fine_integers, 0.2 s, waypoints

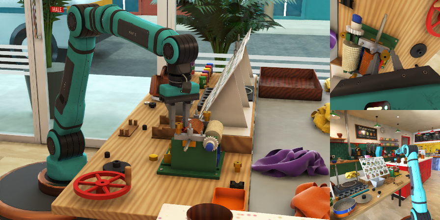R 614 -544 939, 0 0 -100, -84 -54 0, 32. Base. Camera 762 -1933 1414, -13 95 -30, 99 14 1
61409,-54379,93865,27561,-15040,-46,3186,0,0,0

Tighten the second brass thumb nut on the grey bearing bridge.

61376,-54413,93892,26713,-16500,-65,3186,-1,0,0
